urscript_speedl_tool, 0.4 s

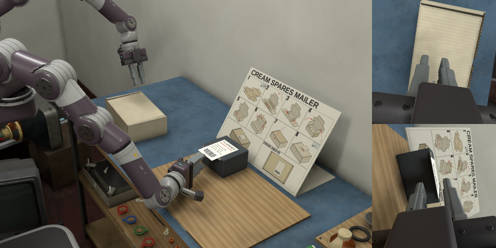R 52 831 1192, 58 0 82, 1 -100 -1, 30. L -176 733 1589, 22 91 -36, -88 2 -47, 19. Base. Camera 1673, 0 50 86, 100 -1 0

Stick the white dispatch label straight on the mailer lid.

speedl(in_tool([-0.012, 0.000, 0.073, 0.00, 0.00, 0.00]), a=5) # right
rq_move(174) # right
speedl(in_tool([-0.001, -0.001, 0.000, 0.00, 0.00, 0.00]), a=5) # left
rq_move(203) # left
set_base([0.000, 0.000, 0.000])
